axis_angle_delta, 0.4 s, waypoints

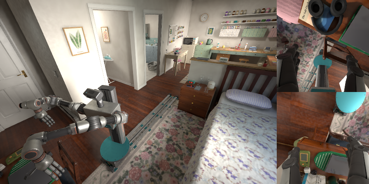R 371 -437 396, 0 0 -100, 0 100 0, 126, tips 0 -75 145, 23 74 147, 0 74 147, -23 74 147. L 678 48 409, 0 0 -100, 0 -100 0, 126, tips 0 76 145, 23 -74 147, 0 -74 147, -23 -74 147. Base. Camera 821 737 1195, -80 -30 -52, -32 94 -5

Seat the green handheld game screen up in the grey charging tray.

right position: 2.2 -1.7 -0.8; rotation: 0.25 -0.03 -0.97 1.0; gripper: 11.3; thumb: 0.0 1.1 0.0; index: 0.0 -1.1 0.0; middle: 0.0 -1.1 0.0; ring: 0.0 -1.1 0.0
left position: 0.0 0.0 0.0
base: 0.0 0.0 0.0
